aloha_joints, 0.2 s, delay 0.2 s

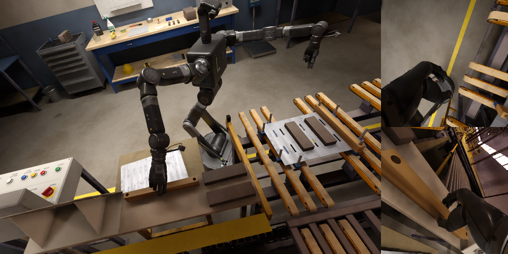R joints 43 125 -89 82 76 -23 36, 64 -854 287, -24 -26 -94, 57 -82 8, 30, tips 15 24 124, 24 68 125, 6 69 125, -10 40 66, -22 39 60. L joints 85 27 -66 48 76 -103 108, 604 235 311, -3 -65 -76, 2 -76 65, 28, tips 15 -26 124, 24 -68 125, 6 -68 125, -10 -40 66, -21 -39 59. Torso joints 380. Base. Camera 491 -1105 1065, -41 58 -70, 89 41 -18
[1.475, 0.478, -1.160, 0.843, 1.329, -1.796, 1.893, 0.29, 0.015, -0.026, 0.124, 0.024, -0.068, 0.125, 0.006, -0.068, 0.125, -0.010, -0.040, 0.066, -0.021, -0.039, 0.059, 0.756, 2.178, -1.557, 1.427, 1.326, -0.400, 0.633, 0.31, 0.015, 0.024, 0.124, 0.024, 0.068, 0.125, 0.006, 0.069, 0.125, -0.010, 0.040, 0.066, -0.022, 0.039, 0.060, 0.380, 0.000, 0.000, 0.000]

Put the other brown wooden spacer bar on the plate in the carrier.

[1.475, 0.478, -1.160, 0.844, 1.329, -1.796, 1.894, 0.29, 0.015, -0.026, 0.124, 0.024, -0.069, 0.125, 0.006, -0.068, 0.125, -0.010, -0.040, 0.066, -0.021, -0.039, 0.059, 0.757, 2.176, -1.560, 1.426, 1.324, -0.398, 0.634, 0.10, 0.016, 0.035, 0.122, 0.023, 0.060, 0.124, 0.006, 0.062, 0.124, -0.010, 0.040, 0.064, -0.021, 0.039, 0.058, 0.380, 0.000, 0.000, 0.000]
